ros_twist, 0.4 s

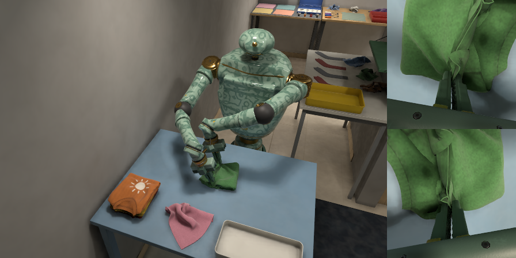R 542 -5 41, -15 38 -91, -22 89 40, 5. L 412 -25 42, 3 34 -94, 24 -91 -33, 4. Base. Camera 1417 407 1072, -69 -40 -60, -49 87 -2

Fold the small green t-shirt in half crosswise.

right_twist: {linear: {x: 0.005, y: -0.016, z: -0.001}, angular: {x: 0.00, y: 0.00, z: 0.00}}
right_gripper: {position: 0.000}
left_twist: {linear: {x: 0.006, y: -0.026, z: 0.000}, angular: {x: 0.00, y: 0.00, z: 0.00}}
left_gripper: {position: 0.000}
cmd_vel: {linear: {x: 0.000, y: 0.000}, angular: {z: 0.000}}
